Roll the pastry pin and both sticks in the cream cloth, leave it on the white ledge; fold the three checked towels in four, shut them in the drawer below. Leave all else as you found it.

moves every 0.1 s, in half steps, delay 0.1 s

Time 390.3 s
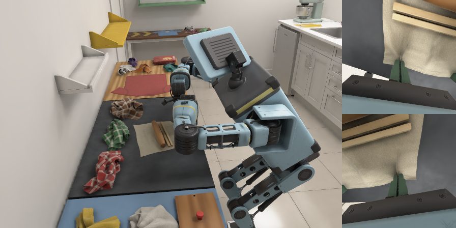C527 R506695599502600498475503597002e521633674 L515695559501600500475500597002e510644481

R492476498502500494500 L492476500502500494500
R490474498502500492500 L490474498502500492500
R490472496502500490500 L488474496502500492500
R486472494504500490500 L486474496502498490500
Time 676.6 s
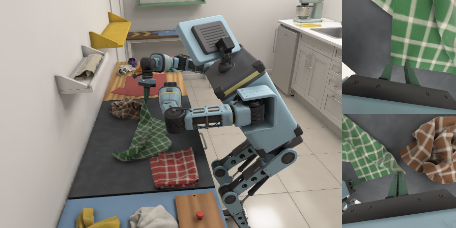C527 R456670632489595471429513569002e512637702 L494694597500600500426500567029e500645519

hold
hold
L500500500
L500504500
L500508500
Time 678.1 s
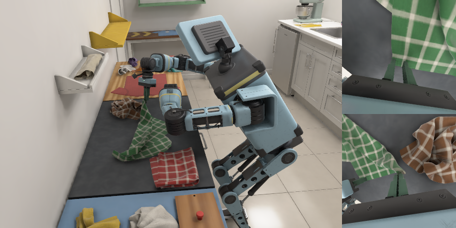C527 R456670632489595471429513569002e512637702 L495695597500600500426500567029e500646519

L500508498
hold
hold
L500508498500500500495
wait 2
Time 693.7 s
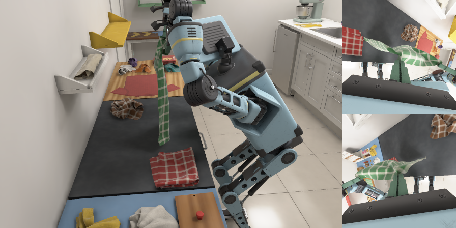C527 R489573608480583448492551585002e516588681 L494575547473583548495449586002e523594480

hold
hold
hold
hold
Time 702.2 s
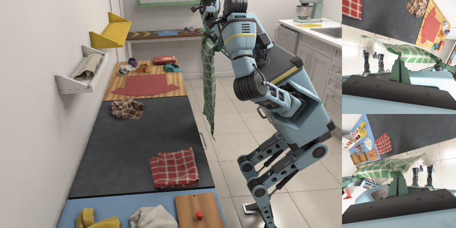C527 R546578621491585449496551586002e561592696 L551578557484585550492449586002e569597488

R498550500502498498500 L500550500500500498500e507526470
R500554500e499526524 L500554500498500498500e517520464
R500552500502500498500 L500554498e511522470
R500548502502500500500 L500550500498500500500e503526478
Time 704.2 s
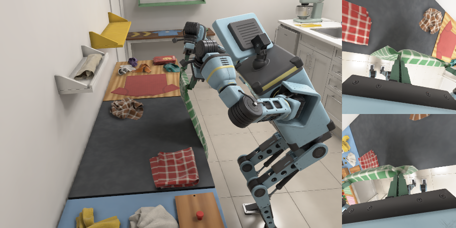C527 R512621619478589461494538592002e552612699 L517621555472590535493462592002e563618481

R450530497504502508500 L450530495498498506500
R450528497502502506500 L450530495498500506500
R450528497502502506500 L448526495498500506500
R450526499502502506500 L448522497496498506500
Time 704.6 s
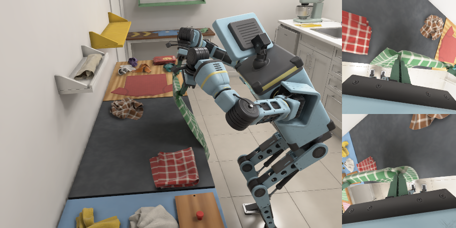C527 R501627618473589463493536593002e549615696 L506627554468589533494463593002e561621483

R450522497502502506500 L450522497496498508500
R448520497504502508500 L448520495496498508500
R446516495504502510500 L446518495496498510500
R442516497504502510500 L442516495496498510500
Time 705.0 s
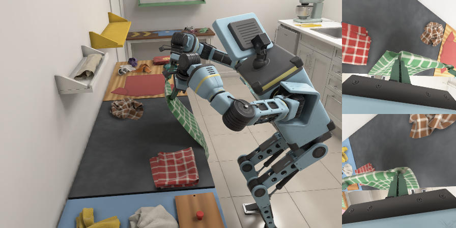C527 R490632617468588465492534594002e547617692 L494632553463588530495466594002e559623487

R438518496504502512500e489504478 L438516494496496510500
R436516496504502512500e489498474 L436516494496496512500
R436514494504504512500 L436516494494498512500
R436514494504504512500 L436514494494498510500
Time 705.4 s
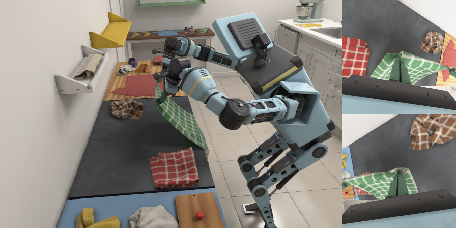C527 R476636616460586468491531595002e544618686 L480636552456586526495469595002e555624492

R438512496504502512500 L438510494496496512500
R442512497504502510500 L440512495496496512500
R446510495504504510500 L444510495494498510500
R450508495504504512500 L452508497494498510500
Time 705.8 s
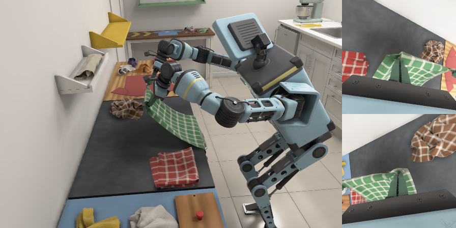C527 R462638615453584471491528596002e541619678 L466639551449583522495472596002e552624499

R458506499504502512500 L458506497494498512500
R468504499502502512500 L466504497496498512500
R476502499502502512500 L476500497496498510500
R486500498 L488500498496498506500
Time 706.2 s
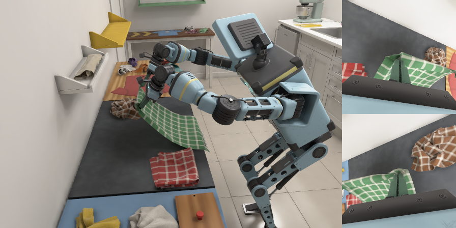C527 R453640615445580474491525596002e540620675 L458640551443580519496475597002e551625502

hold
hold
L500500500
hold
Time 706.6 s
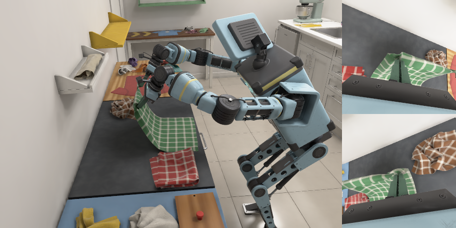C527 R452640614444579474490524596002e540620674 L457640551441579517496476597002e551625502

hold
hold
hold
hold
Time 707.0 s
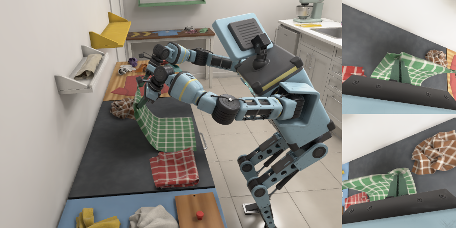C527 R452640614444579474490524596002e540620674 L457640551441579517496476597002e550625502

hold
hold
hold
hold
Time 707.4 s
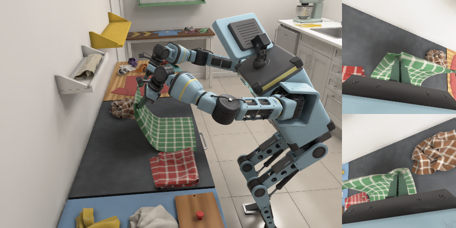C527 R452640614444579474490524596002e540620674 L457640551441579517496476597002e550625502

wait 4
R518502496502500492500e502486498 L512502496498502492500
R536504491504500482500e502482492 L526504491496504484500
R550502489506500480500 L536504489496506480500
R556504487504500480500 L542504487496506480500
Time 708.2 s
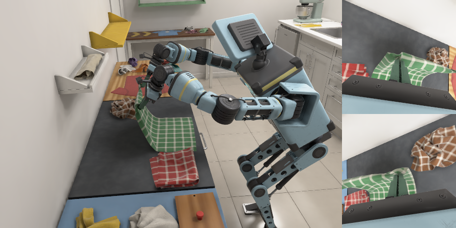C527 R458640613451584476492523597002e540618674 L461640550448583517496478597002e551623502

R556508489502498480500 L544510489496506482500
R552508491502498482500 L544508493498506484500
R552514493502500486500 L546514493500504486500
R552518493500498488500 L550518493500502486500
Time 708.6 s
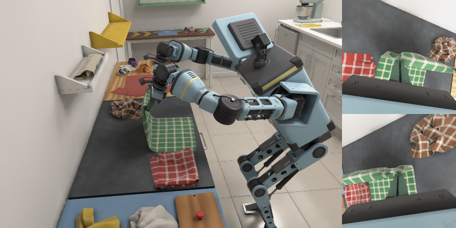C527 R470642611463590478494522597002e541618676 L470642547460590518498480598002e553624497

R552522493500498486500 L552522493500504486500
R552526495500498486500e504504518 L552524495502504488500
R550528495500498486500 L552528495502504488500
R548528495500500488500 L550528495500504486500
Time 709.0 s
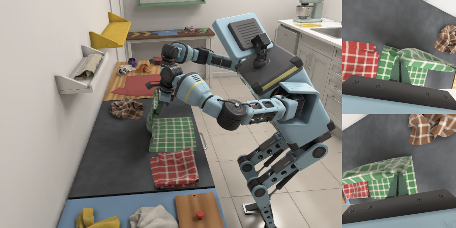C527 R483648610473594477495522597002e541620680 L483648546469593519498479598002e556627490

R546528495500500488500 L546528497500502488500
R544528497500498488500 L544530499500502488500
R542530497502498490500 L544528497498502490500
R540532495504500492500 L542530497498502492500
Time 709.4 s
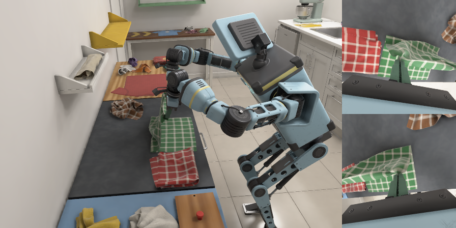C527 R492653609480595477496522597002e542623683 L492654545477595520498479598002e559631485

R540532497504500492500 L540534499498502492500
R538534497502500492500 L538536497498502492500
R536538499502500492500 L538536499498502492500
R536538497504500492500e502510508 L536536499498502492500
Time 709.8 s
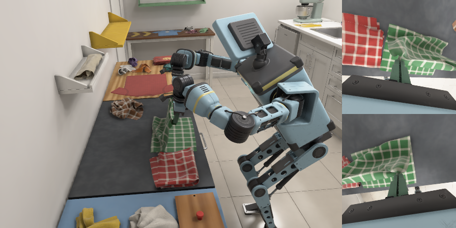C527 R502662608486597480497520598002e542627685 L502662544483597519498481598002e562635480

R536538497504500492500e502506506 L536538499496502492500
R534536499502498494500e500514504 L534538497496502492500
R530536499502498494500e500516504 L532536499498500492500
R528536499504500492500 L530536499498500492500
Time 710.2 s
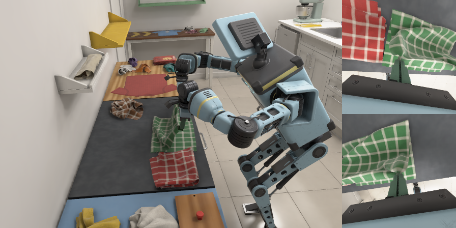C527 R508669607491598482497518598002e542630687 L509670544489598517498483599002e564639478

R526532499504500492500 L526532499498502494500
R526532499504500494500 L524532499498502494500
R524530499502500496500 L524532501496500494500
R522532499502500496500 L524532501496500496500
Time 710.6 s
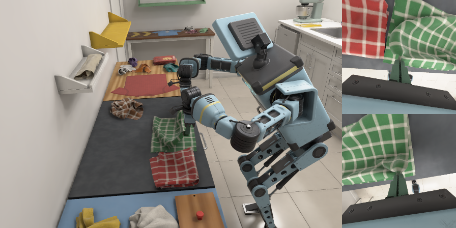C527 R515678607496599485498515599002e542633687 L515678544494599515498485599002e566642476

R520532498504500496500 L522532499496500496500
R520530498 L520530498
R520528498504500498500 L518528498498502496500e504506496
R516526500504500496500 L516524500496502496500e500502500
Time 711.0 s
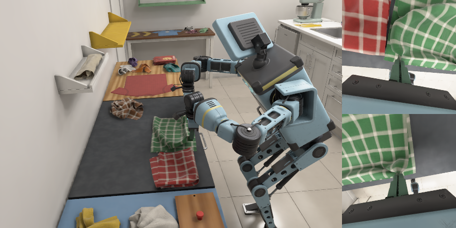C527 R519684607498599487498513599002e542636687 L519684543496599513498487599002e567644474

R512520500504500496500 L512518500496500496500e500502500
R508512500504500498500 L508514500496500496500
R504506500
L502502500
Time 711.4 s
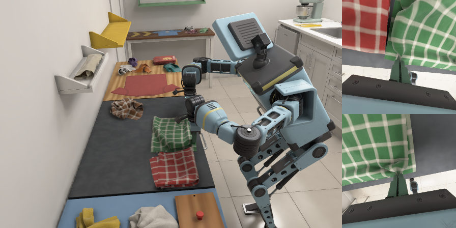C527 R521687607500599490498510599002e541637686 L522688543499599510498490599002e567645475

R500500500500500498500
R500500500
hold
hold
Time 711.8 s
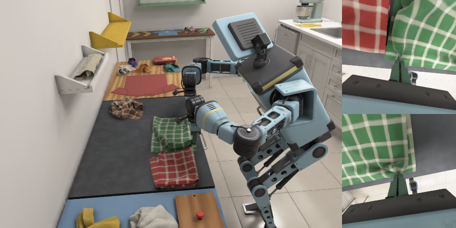C527 R521687607501599490498510599002e541637686 L522688543499599510498490599002e567645475

hold
R506502504502500500500 L506502502
R514506506 L514504504498500500500
R518508508502500502500 L518506506
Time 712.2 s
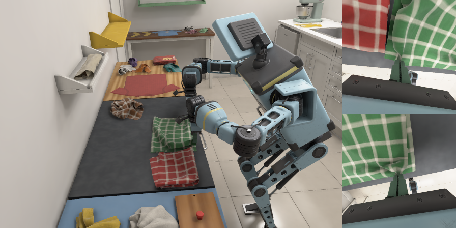C527 R523688607501600490498510600002e542638686 L523688544499600510498490599002e567645475

R516510508 L516508506
R510514504504500500500 L510514506496500498500
R506518502 L504518504
R502518500506500500500 L502518502496500500500
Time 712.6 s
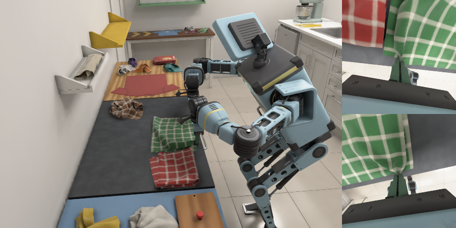C527 R525691608500600492498508600002e542639687 L526691545500600508498492600002e567646475

R500516500e496496490 L502516500494500500500
R500510500e498496496 L502510500
R500502502502500500500
hold
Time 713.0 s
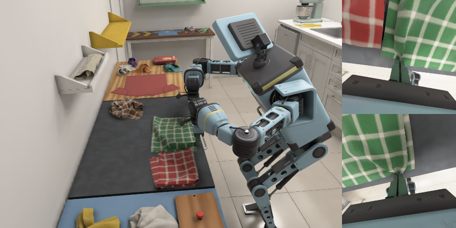C527 R525693609500600495498505600002e542639686 L526693545500600505498495600002e566647476

hold
hold
R500500500500500500510 L498500500500500500510
R500500500500500500507 L500500500500500500507
L500500500
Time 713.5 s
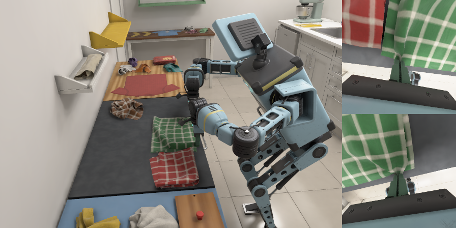C527 R525693609500600495498505600011e541638686 L526693545500600505498495600002e566647476

hold
hold
hold
R500500500500500500508 L500500500500500500507
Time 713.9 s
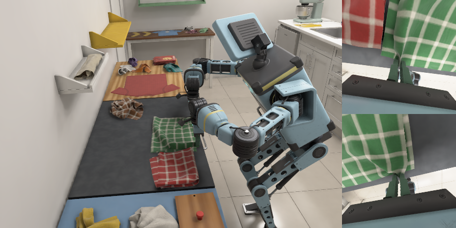C527 R525693609500600495498505600008e541638686 L526693545500600505498495600008e566647476

hold
hold
hold
R500500500500500500510 L500500500500500500512
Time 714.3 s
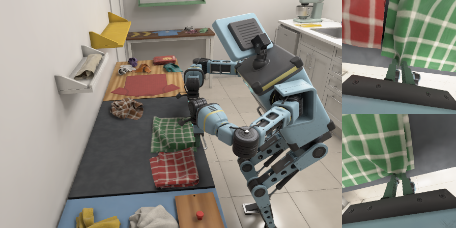C527 R525693609500600495498505600016e541638686 L526693545500600506498494600015e566647476

R500500502 L500500498
R500500504500500500510 L500500494500500500512
R498500506 L500498492
R498496508500500500507 L500494494500500500505
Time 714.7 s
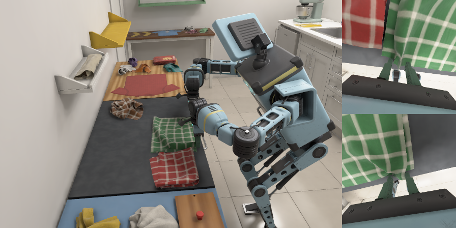C527 R525693609500600495498505600036e542638687 L526693544500600506498494600039e567647475

R500476508502500500500 L500476494496500500500
R500456508504500500507 L502458494494500500505
R500446506506500500500 L502446494494502500500
R500446504506500500500 L500448494494502500500
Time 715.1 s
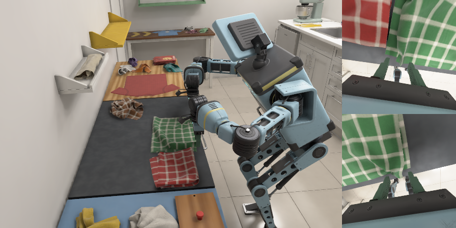C527 R525687611500600497498503600050e542634687 L526687543500600503498497600050e566643476

R500466502 L500468496496500500500
R500490500502500500500 L500490500
R500500500
hold
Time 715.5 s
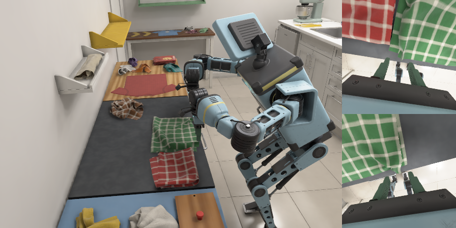C527 R525681611500600500498500600050e542632686 L526681542500600500498500600050e565641476

B501500500
B510502500
B524505500
B537507500
